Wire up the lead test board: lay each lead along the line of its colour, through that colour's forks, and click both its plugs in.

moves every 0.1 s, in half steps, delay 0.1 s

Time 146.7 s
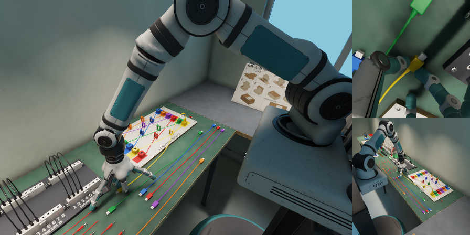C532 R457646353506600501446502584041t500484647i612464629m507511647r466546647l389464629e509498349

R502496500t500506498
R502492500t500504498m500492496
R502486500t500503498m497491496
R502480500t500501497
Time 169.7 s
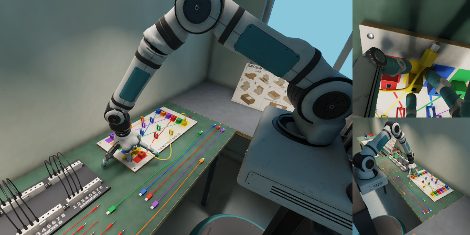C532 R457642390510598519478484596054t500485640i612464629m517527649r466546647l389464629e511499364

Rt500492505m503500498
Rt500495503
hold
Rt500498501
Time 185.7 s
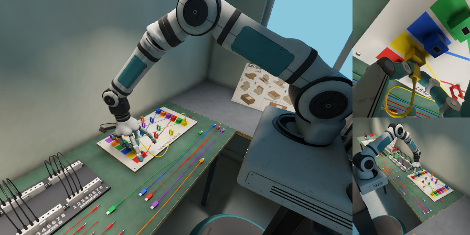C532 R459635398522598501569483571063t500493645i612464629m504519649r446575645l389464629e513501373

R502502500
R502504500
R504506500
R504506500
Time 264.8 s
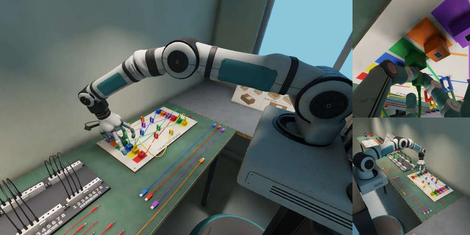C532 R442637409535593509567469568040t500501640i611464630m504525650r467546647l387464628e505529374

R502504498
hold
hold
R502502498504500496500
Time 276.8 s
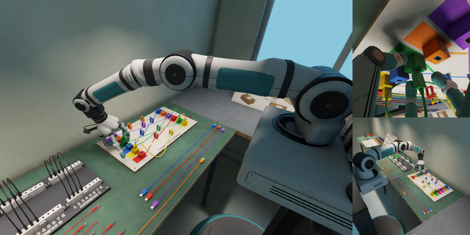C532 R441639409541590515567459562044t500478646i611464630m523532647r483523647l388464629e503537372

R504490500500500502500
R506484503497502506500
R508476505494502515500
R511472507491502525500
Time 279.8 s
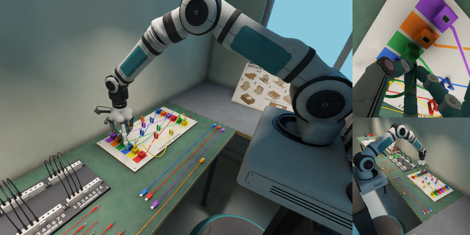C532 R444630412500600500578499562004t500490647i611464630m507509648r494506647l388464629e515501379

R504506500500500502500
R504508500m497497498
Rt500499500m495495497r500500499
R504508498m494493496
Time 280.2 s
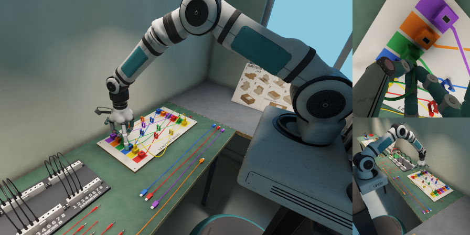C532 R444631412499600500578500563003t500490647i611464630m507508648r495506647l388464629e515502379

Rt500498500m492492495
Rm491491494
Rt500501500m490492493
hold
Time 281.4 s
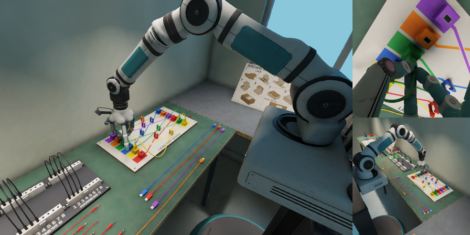C532 R444631411499600501578500563003t500493646i611464630m505511647r493507647l388464629e515501379

Rt500497501m500494499r503499499
Rt500495501m501492498r504498498
Rt500494502m501489497r505498498
Rt500494502m501489496r505498498
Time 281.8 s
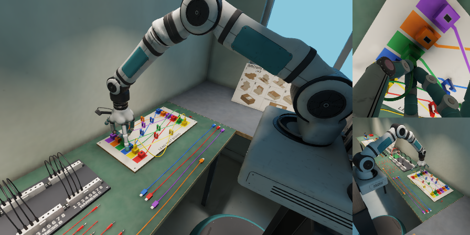C532 R445631412499600501578500562003t500490646i611464630m505508647r495507647l388464629e515501379

Rt500497502m500490496r502500500
Rt500500501m499492496r501501500
R506514499
hold
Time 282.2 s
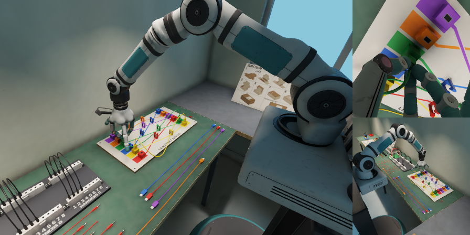C532 R445631411499600501578500562003t500486648i611464630m507504646r494505647l388464629e515501379

R506516499
R506518499
R508520499
R508522497
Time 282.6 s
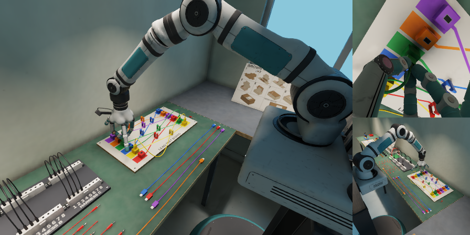C532 R444632412499600501578500562004t500486648i611464630m507504646r494506647l388464629e515502379

Rt500505498m497503500r502501500
Rt500508497m496505500
Rt500509496m494506499
Rt500509496m492506499
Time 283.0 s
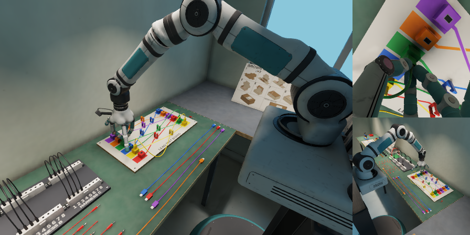C532 R444632411499600501578501562004t500489647i611464630m507506647r494507647l388464629e515502379

Rm491504499
R510516501t500497500i499501502m500501500r500502498l501500502
R508506501t500493500m503504500r498504498
R506496503t500488500i500500501m505508500r496507499l499500500
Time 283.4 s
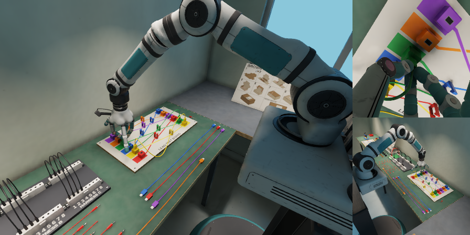C532 R444632411499600501578500563004t500491646i611464630m506508646r493508647l388464629e515502379

R504494502t500484500i502499498m507511500r495509500
R502492500t500488501i502499498m505507501r495507501
Rt500497501m503503501
R502494500t500502501
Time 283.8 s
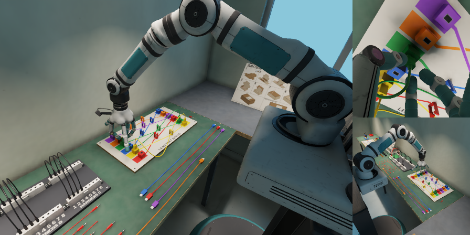C532 R444632412500600500578500562027t500476646i612463630m512517646r489516646l387464629e515502379

R504492500
R502486500
R502478500
R502466500
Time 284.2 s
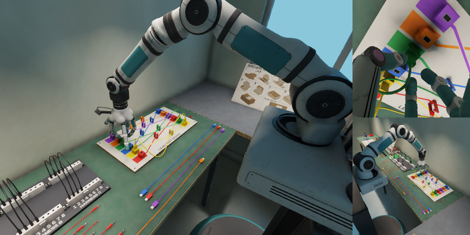C532 R444630412500600500578500562028t500478647i612463629m513518647r487518647l387464629e515501379

R504446500
R504430500
R502430500
R502444500
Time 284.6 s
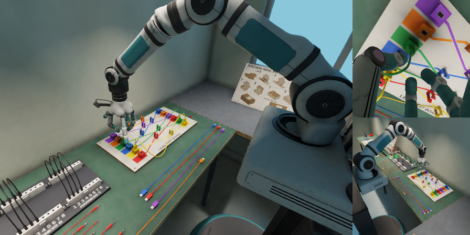C532 R445620411500600500578500562028t500478647i612463629m513518647r487518647l387464629e519494378

R502468500
hold
R502498502
hold
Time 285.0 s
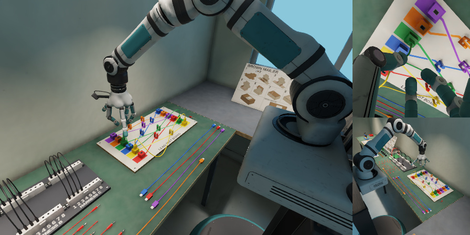C532 R445612411500600500578500562028t500478647i612463629m513518647r487518647l387464629e521490377

Rt500504500m503504500r502497500l496499496
Rl503501503
Rm503504500l510503509
Rm503505500l510503509
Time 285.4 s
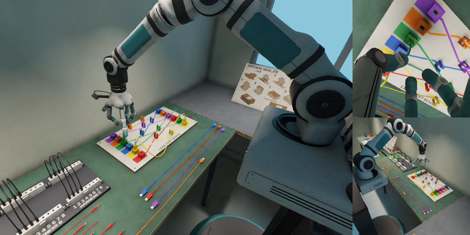C532 R445612412500600500578500562027t500481647i612463629m515520647r488516647l386463628e521490377

Rm503505500l509502507
Rm504505500
Rm504506500l504501503
Rm505506501l504502503
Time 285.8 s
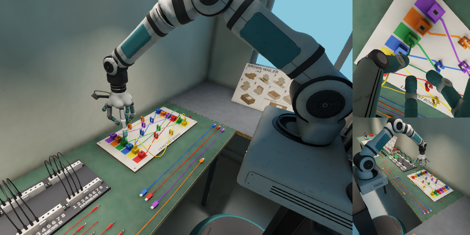C532 R445612412500600500578500562030t500482647i612463629m518526647r489515647l398466638e521490377

Rm505507501
Rm505507501l501501501
Rm505506500l501500500
Rm505506500
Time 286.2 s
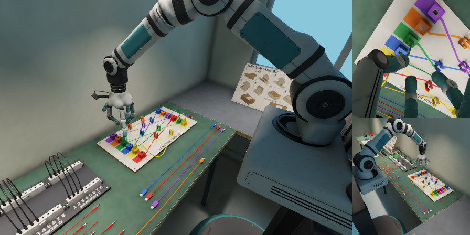C532 R445612412500600500578500562036t500482647i612463629m524533648r489515647l401468640e521490377

Rm504506500
R508498503500498500500m504507500l503501502
R531498513500486500500m504507499l505502502
R556498524500474500500m504506499
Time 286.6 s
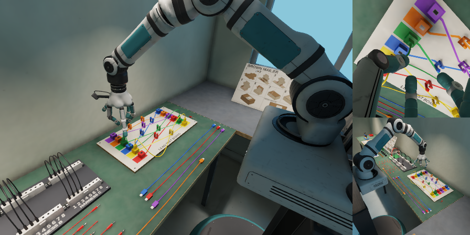C532 R445612412500600500578500563042t500482647i612463629m529540648r489515647l402468641e521490377

R581498535498464500500m503504499l503501501
R594500542498456500500l505501502
R600500547500454502500l506502502
R600500545500452500500
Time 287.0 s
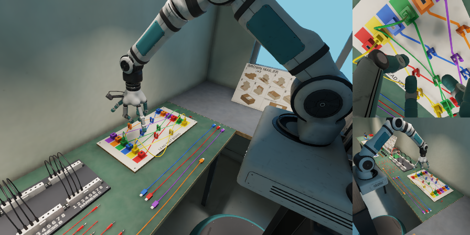C532 R460612419500600499559501581046t500482647i612463629m533546647r489515647l408470643e528483380

R600500545500452500500l505502501
R600500545500454500500l505501501
R600500545500454500500l505501501
R600500545498452500500l505502501
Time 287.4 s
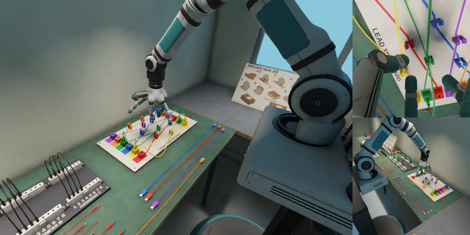C532 R482613429499600499527501596047t500482647i612463629m533546647r489515647l415473645e539477385

R598500544498452498500l505502501
R598500544500452498500l505502501
R598500542500452500500l505501500
R598500542500452500500l504501500
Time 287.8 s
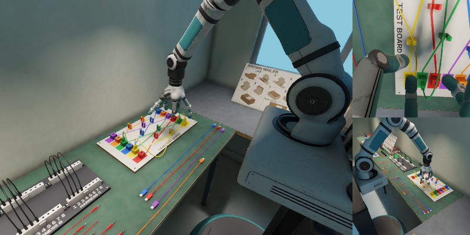C532 R504613438499600498491502600047t500482647i612463629m533546647r489515647l421474647e548473390

R600502545500452498500l503501500
R598504544500450498500
R596512544500450498500
R594520546500450498500
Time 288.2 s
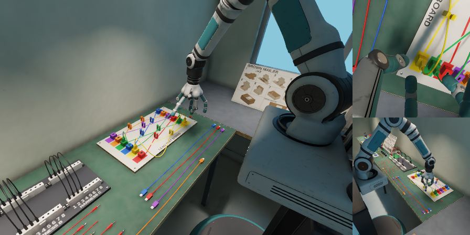C532 R525614448500600497455503589047t500482647i612463629m533546647r489515647l425476647e558472395

R592526548498450498500
R590530548500450498500
R588534547500450500500
R586536547500452500500
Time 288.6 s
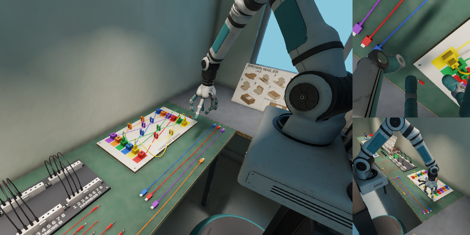C532 R545620459502600497425503566047t500482647i612463629m533546647r489515647l425476647e566475403

R578546540500456498500
R565554531500462498500
R537558514502474498500
R510552499502488498500
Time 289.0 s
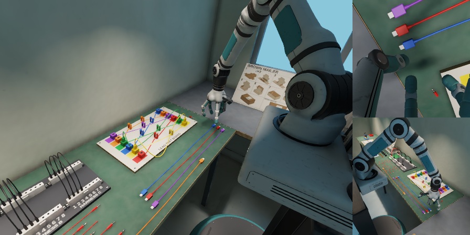C532 R562630468503600496408504538047t500482647i612463629m533546647r489515647l425476647e573483413

R499530494
hold
hold
hold
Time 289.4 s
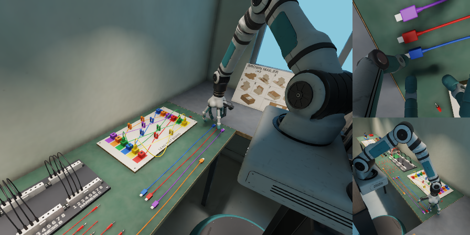C532 R563637468504600497406504533047t500482647i612463629m533546647r489515647l425476647e573488417

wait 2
R500498496
hold
R500498496
hold
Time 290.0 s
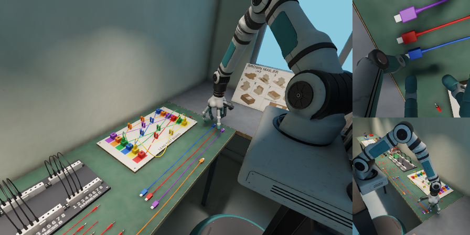C532 R563637467504600497406504533047t500482647i612463629m533546647r489515647l425476647e573488417

R500498498
hold
R495504489
R487516472
R483526466500502500500
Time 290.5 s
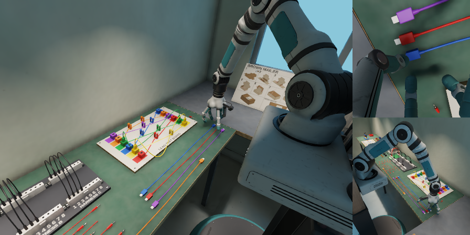C532 R562638466504600497406504533047t500482647i612463629m533546647r489515647l425476647e572488417

R485528468
R492526481
R502518496
R509510509
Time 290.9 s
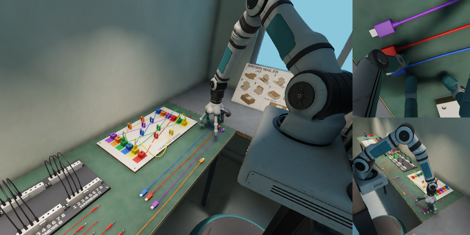C532 R560644461504600497406505534047t500482647i612463629m533546647r489515647l426476647e569491418

R511506511
R509502509
hold
R502502500m496498501
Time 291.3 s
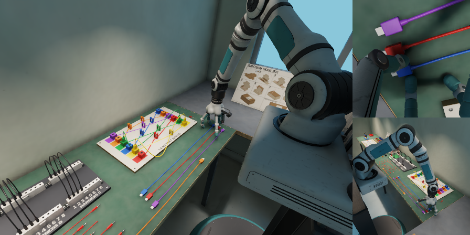C532 R561646463503600497406504534048t500482647i612463629m535547646r489515647l426476647e570492419

Rm495497501
Rm493497502
Rt500502500m493497501r504496500
Rm492497501
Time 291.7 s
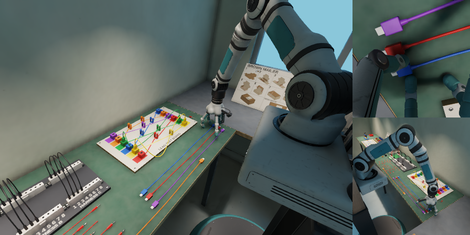C532 R561645463503600497406504534047t500482647i612463629m535547647r489515647l426476647e571493419

Rr503496500
Rm494497500r502497499
Rt500502499r503495498
Rr503494498
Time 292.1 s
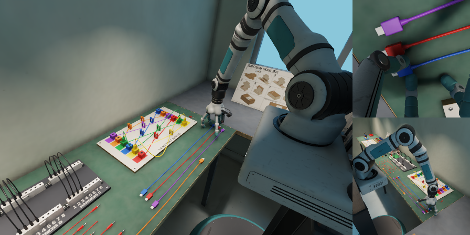C532 R561645463502600497406503534042t500483647i612463629m531546647r492512647l426476647e571492419

Rt500503498r504493497
Rt500504498r504492496
Rt500505498
Rt500506497
